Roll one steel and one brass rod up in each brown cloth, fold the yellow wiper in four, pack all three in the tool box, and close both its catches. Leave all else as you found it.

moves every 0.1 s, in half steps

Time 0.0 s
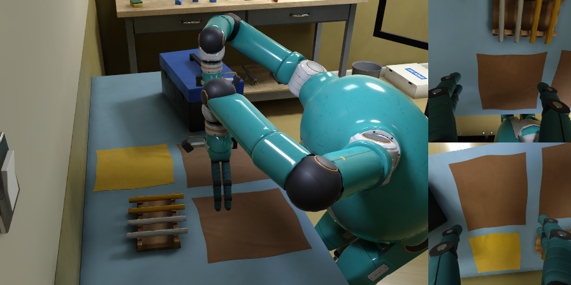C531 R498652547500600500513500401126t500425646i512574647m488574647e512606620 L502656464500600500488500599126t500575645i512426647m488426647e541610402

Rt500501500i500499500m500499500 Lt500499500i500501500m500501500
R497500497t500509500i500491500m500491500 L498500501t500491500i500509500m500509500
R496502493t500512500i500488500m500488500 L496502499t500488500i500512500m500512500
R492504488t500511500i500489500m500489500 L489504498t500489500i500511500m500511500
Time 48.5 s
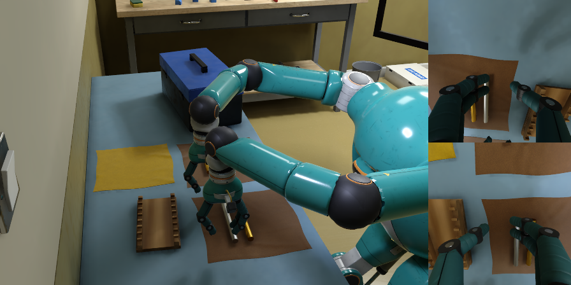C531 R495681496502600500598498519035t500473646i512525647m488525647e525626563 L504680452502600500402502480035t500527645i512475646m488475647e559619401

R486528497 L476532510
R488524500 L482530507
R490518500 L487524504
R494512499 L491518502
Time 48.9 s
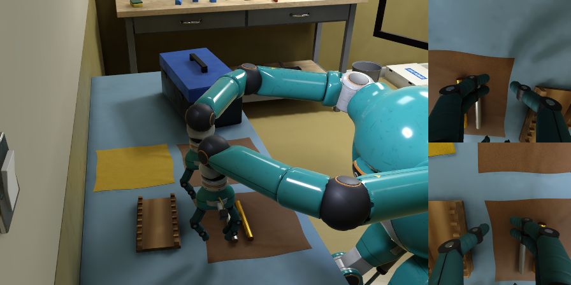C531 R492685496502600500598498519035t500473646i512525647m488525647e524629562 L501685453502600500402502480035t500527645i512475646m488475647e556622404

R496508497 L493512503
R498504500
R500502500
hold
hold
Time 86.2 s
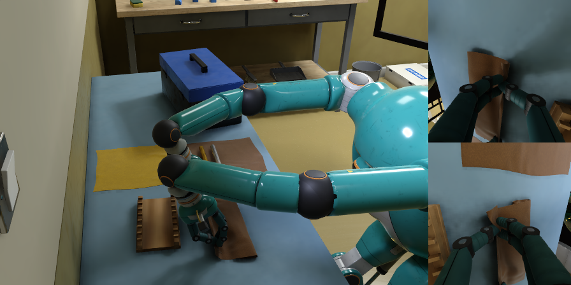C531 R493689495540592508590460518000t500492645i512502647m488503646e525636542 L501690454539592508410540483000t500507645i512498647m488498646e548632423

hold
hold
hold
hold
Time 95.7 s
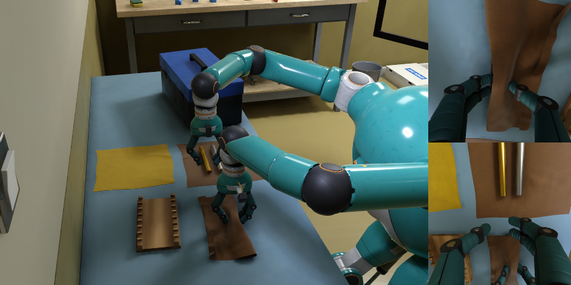C531 R495675523502600500598498519030t500476646i512523647m488524647e531623587 L512692478501600500402501481026t500523646i512480647m488481646e551622415

hold
hold
Lt500493498
hold
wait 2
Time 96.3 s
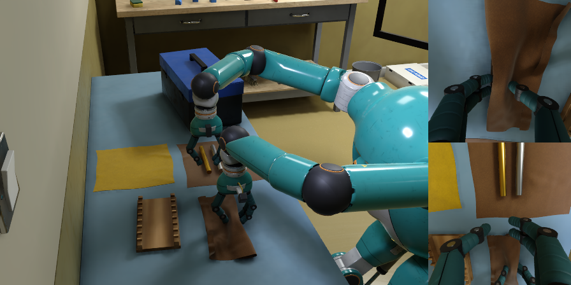C531 R495675523502600500598498519030t500476646i512523647m488524647e531623587 L512692477501600500402501481026t500524646i512480647m488481646e552622415

hold
L502510498
L502506498
L502502498
L504498501
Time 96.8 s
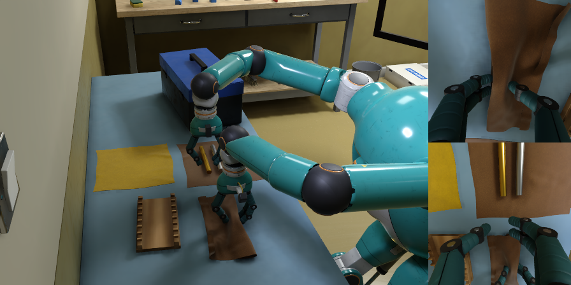C531 R495675523502600500598498519030t500476646i512523647m488524647e531623587 L513692477502600500402502481025t500523646i512481647m488481646e552622415

L504494501
L504492501
L504490501t500493498i500505498m500504499
L504490501t500494498i500505499m500504499
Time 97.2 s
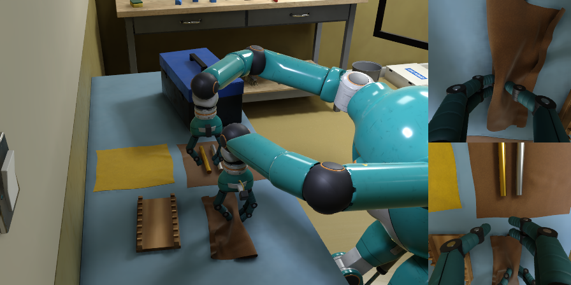C531 R495675523502600500598498519030t500476646i512523647m488524647e531623587 L513690477502600500402502481014t500517644i512485645m488485645e552621414

L502490500t500495499i500505499m500504499
L502490500t500495499i500504499m500505499
L502490500t500495499i500504499m500505499
L502490500t500495499i500505499m500505499
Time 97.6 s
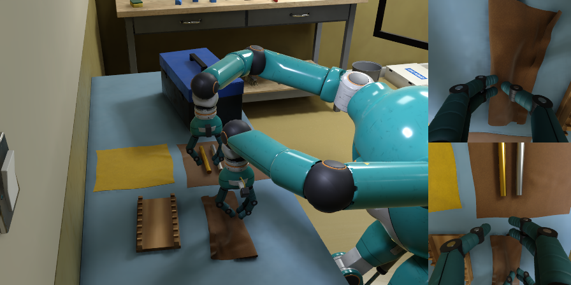C531 R495675523502600500598498519030t500476646i512523647m488524647e531623587 L514688478502600500402502481003t500511642i512490644m488491644e552620414

Lt500495498i500505499m500505499
L500496500t500496499i500504499m500504499
L500498500t500502504i500499503m500499503
Li500499503m500499503
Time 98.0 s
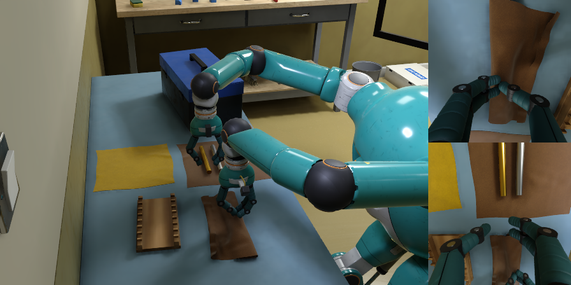C531 R495675523502600500598498519030t500476646i512523647m488524647e531623587 L514687478502600500402502481000t500508644i512493645m488493645e552620414

Lt500502503
Rt500496500i500504500m500503500 Lt500506501i500493501m500493501
R503500496t500488500i500512500m500512500 L501496496t500514500i500484500m500484500
R506502491t500487500i500513500m500513500 L502488492t500522500i500477500m500477500
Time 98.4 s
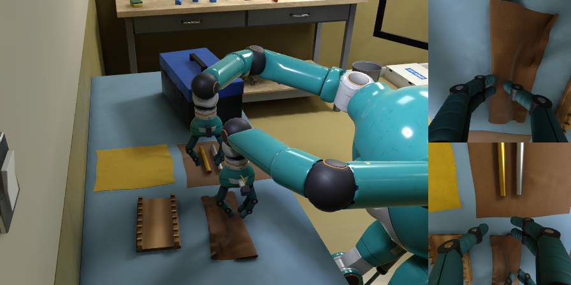C531 R495675522502600500598498519043t500469646i512529647m488529647e531623587 L514687477502600500402502481018t500518646i512484647m488484647e552620414

R511504484i500510500 L502480488t500523500i500476500m500476500
R516504479 L501476482
R519506473t500498500 L503476474500498500500
R520506469 L504478466
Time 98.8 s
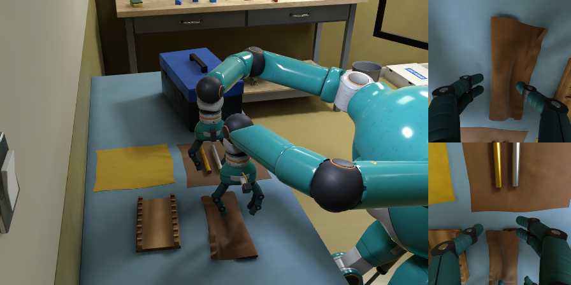C531 R498676518502600500598498519056t500463646i512536647m488536647e530624585 L514682473502600500402502481055t500537646i512464647m488464647e554617411

R522506470 L506486460
R522506470 L508494457
R522508468 L509500455
R522508468 L507500454
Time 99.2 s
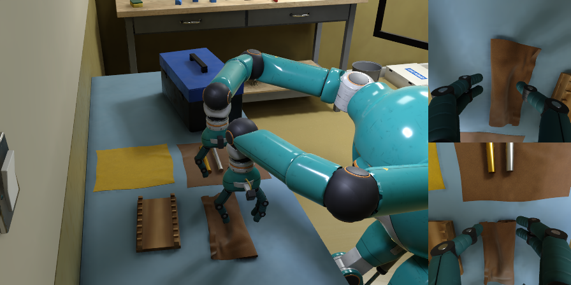C531 R504678511502600500598498519057t500462646i512536647m488536647e529624581 L516680463502600500402502481057t500538646i512463647m488463647e558617403

R522508470 L507502454
R519510473 L508502457
R515516476e495500485 L507508465
R512520482 L505514472500500500500
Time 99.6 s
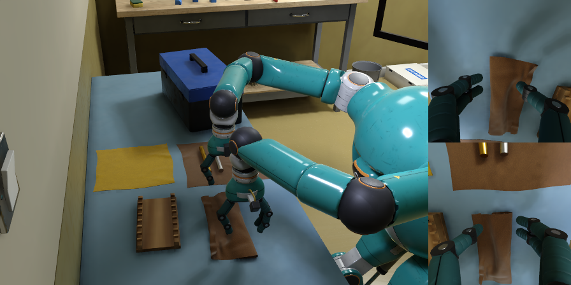C531 R507681505502600501598498519057t500462646i512536647m488536647e527625577 L517681455502600500402502481057t500538646i512463647m488463647e563617396

R509518485 L503518484
R506518491 L502518492
R503514494 L501516496
R503510496 L500510498
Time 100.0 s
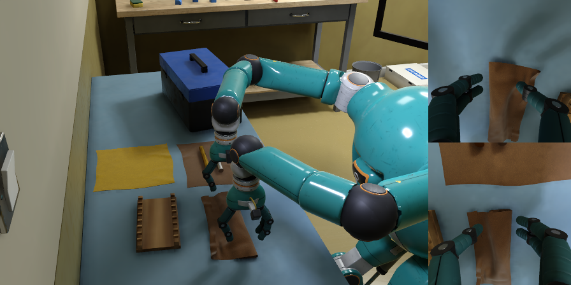C531 R509684503502600501598498519057t500462646i512536647m488536647e527626575 L518685453502600500402502481057t500538646i512463647m488463647e563619394

L500506500
hold
hold
hold
R500504500 L498504500
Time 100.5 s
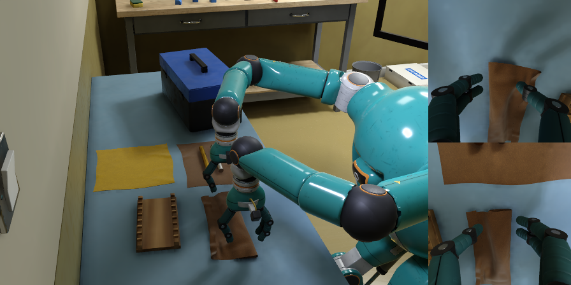C531 R509684503502600500598498519057t500462646i512536647m488536647e527627575 L518685453502600500402502481057t500538646i512463647m488463647e563619394

R500510500 L498508500
R502516498 L498516500
R502520498 L498520500
R502522500 L498522500e498504502
